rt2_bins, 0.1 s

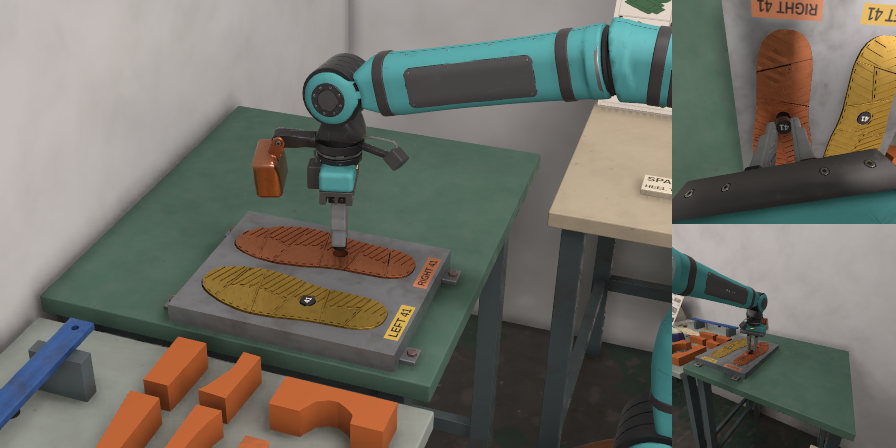R 556 71 64, -3 7 -100, -37 93 7, 20. Camera -87 1304 930, 40 -76 -52, -89 -46 -1

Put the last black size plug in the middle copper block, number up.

0 128 128 128 128 128 128 255
